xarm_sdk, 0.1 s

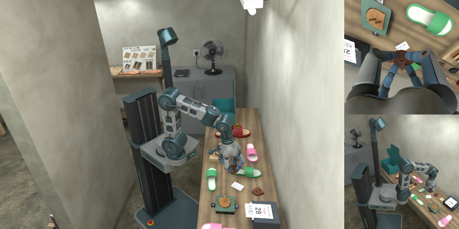R 500 76 149, 13 8 -99, -31 95 4, 37, tips 0 -27 158, 26 0 158, 0 29 158, -26 0 158. Base. Camera 1125 -752 1073, -69 53 -50, 65 75 -11
arm.set_servo_cartesian([499.9, 75.5, 149.1, 177.7, 8.7, -162.5])
arm.set_gripper_position(194)
arm.move_thumb(0.0, -26.6, 157.7)
arm.move_index(25.7, 0.0, 157.9)
arm.move_middle(0.0, 29.0, 157.9)
arm.move_ring(-25.5, 0.0, 157.8)
base.move(0.0, 0.0, 0.0)

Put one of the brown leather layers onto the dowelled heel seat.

arm.set_servo_cartesian([520.0, 23.5, 140.9, 180.2, 4.9, -152.7])
arm.set_gripper_position(116)
arm.move_thumb(0.0, -6.6, 148.7)
arm.move_index(-2.3, 0.0, 142.9)
arm.move_middle(0.0, -0.9, 142.9)
arm.move_ring(3.4, 0.0, 141.8)
